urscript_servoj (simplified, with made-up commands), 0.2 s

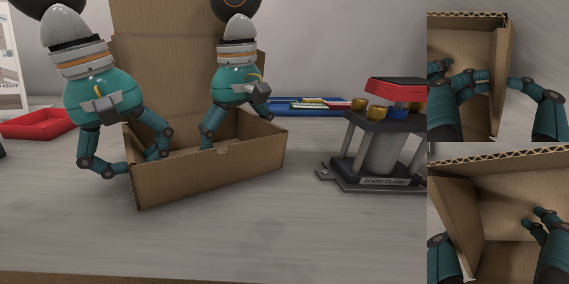R joints 100 61 -94 101 90 -72 -29, 487 -209 23, 1 -9 -100, -1 100 -9, 94, tips 0 -53 146, 12 68 145, -12 49 146. L joints 98 36 -84 90 90 -65 -13, 480 -32 25, 1 -24 -97, -5 97 -24, 24, tips 0 22 128, 12 -19 130, -12 -19 130. Torso joints 449. Base. Head -22 27. Camera 189 -34 201, 83 -34 -45, -38 -92 0
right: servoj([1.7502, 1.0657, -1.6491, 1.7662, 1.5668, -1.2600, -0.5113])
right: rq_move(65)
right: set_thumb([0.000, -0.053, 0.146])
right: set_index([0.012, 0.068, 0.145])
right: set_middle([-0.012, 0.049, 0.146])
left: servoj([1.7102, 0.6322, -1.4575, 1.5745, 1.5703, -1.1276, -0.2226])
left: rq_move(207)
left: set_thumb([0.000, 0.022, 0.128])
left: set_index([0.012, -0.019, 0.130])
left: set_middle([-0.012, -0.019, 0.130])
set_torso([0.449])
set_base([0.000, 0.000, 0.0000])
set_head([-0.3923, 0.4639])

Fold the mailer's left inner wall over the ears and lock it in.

right: servoj([1.7509, 1.0407, -1.6681, 1.7553, 1.5458, -1.2781, -0.4896])
right: rq_move(94)
right: set_thumb([0.000, -0.046, 0.146])
right: set_index([0.012, 0.057, 0.148])
right: set_middle([-0.012, 0.043, 0.147])
left: servoj([1.7627, 0.5326, -1.5023, 1.4759, 1.5799, -1.2444, -0.2047])
left: rq_move(240)
left: set_thumb([0.000, 0.017, 0.128])
left: set_index([0.012, -0.017, 0.130])
left: set_middle([-0.012, -0.017, 0.130])
set_torso([0.448])
set_base([0.000, 0.000, -0.0001])
